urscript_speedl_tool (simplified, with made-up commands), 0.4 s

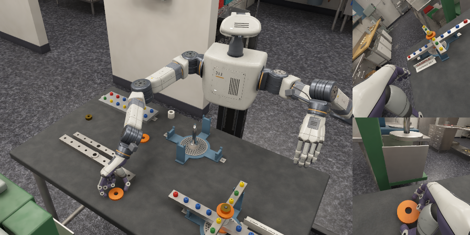R -214 961 774, 19 85 -50, -93 -1 -38, 42, tips 16 7 118, 15 86 119, 6 43 74, -10 41 66, -21 39 60. L 441 758 797, 0 100 0, 41 0 91, 96, tips 15 12 123, 21 -106 124, 4 -106 125, -13 -107 122, -28 -104 102. Base. Camera 971, 1 61 79, 100 -2 0

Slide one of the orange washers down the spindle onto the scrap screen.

right: speedl(in_tool([0.000, 0.002, 0.018, 0.00, 0.00, 0.00]), a=5)
right: rq_move(155)
right: set_thumb([-0.001, 0.014, -0.018])
right: set_index([0.000, -0.012, -0.020])
right: set_middle([0.000, 0.000, 0.000])
right: set_ring([0.000, 0.000, 0.000])
right: set_little([0.000, 0.000, 0.000])
left: speedl(in_tool([0.000, 0.000, 0.000, 0.00, 0.00, 0.00]), a=5)
left: rq_move(0)
left: set_thumb([0.000, 0.000, 0.000])
left: set_index([0.000, 0.000, 0.000])
left: set_middle([0.000, 0.000, 0.000])
left: set_ring([0.000, 0.000, 0.000])
left: set_little([0.000, 0.000, 0.000])
set_base([0.000, 0.000, 0.000])
